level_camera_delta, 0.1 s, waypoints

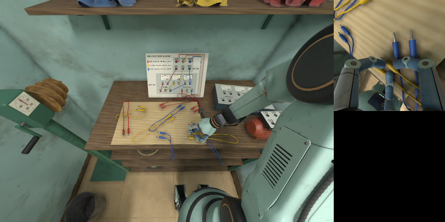R 155 602 290, -51 86 5, 86 51 -7, 19, tips 0 -17 133, 15 9 132, -16 9 133. Base. Camera 1521, 0 80 60, 100 0 0

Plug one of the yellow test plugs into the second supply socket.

R500502500500499501499t500500500i500500500m500500500 B500500500
